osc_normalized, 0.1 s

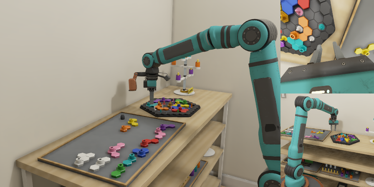R 643 -362 80, 0 0 -100, -15 99 0, 36. Camera 433 1058 511, 18 -95 -26, -98 -19 0

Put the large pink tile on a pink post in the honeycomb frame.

[0.029, 0.145, -0.003, 0.000, 0.000, 0.000, 0.35]
